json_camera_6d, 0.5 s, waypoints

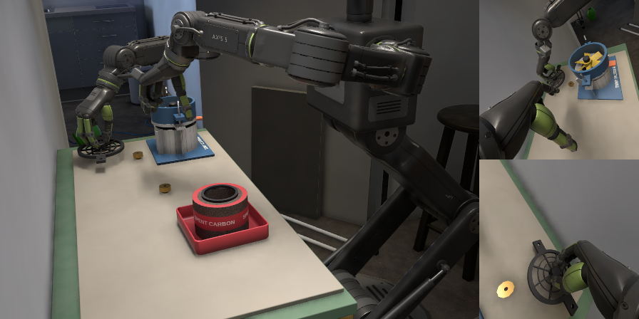R -363 -47 1277, 5 92 38, -68 31 -66, 15, tips 15 30 124, 24 61 126, 5 59 125, -10 42 57, -22 41 52. L -161 -107 1122, 4 92 39, 79 21 -57, 96, tips 16 15 122, 23 -106 124, 6 -109 124, -11 -44 85, -23 -47 91. Base. Camera 486, -4 -92 -38
{"right": {"position": [-0.363, -0.047, 1.277], "rotation": [0.731, 0.220, -0.646, -0.680, 0.310, -0.664], "gripper": 0.015, "thumb": [0.015, 0.030, 0.124], "index": [0.024, 0.061, 0.126], "middle": [0.005, 0.059, 0.125], "ring": [-0.010, 0.042, 0.057], "little": [-0.022, 0.041, 0.052]}, "left": {"position": [-0.161, -0.107, 1.122], "rotation": [0.607, -0.333, 0.722, 0.794, 0.205, -0.573], "gripper": 0.096, "thumb": [0.016, 0.015, 0.122], "index": [0.023, -0.106, 0.124], "middle": [0.006, -0.109, 0.124], "ring": [-0.011, -0.044, 0.085], "little": [-0.023, -0.047, 0.091]}, "base": [0.000, 0.000, 0.000]}

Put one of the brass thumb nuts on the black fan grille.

{"right": {"position": [-0.363, -0.056, 1.274], "rotation": [0.731, 0.220, -0.646, -0.680, 0.310, -0.664], "gripper": 0.000, "thumb": [0.016, 0.045, 0.120], "index": [0.023, 0.052, 0.123], "middle": [0.005, 0.052, 0.122], "ring": [-0.010, 0.041, 0.057], "little": [-0.021, 0.041, 0.051]}, "left": {"position": [-0.161, -0.100, 1.121], "rotation": [0.607, -0.333, 0.722, 0.794, 0.206, -0.573], "gripper": 0.080, "thumb": [0.015, -0.001, 0.124], "index": [0.023, -0.093, 0.126], "middle": [0.006, -0.095, 0.125], "ring": [-0.010, -0.040, 0.066], "little": [-0.021, -0.039, 0.059]}, "base": [0.000, 0.000, 0.000]}
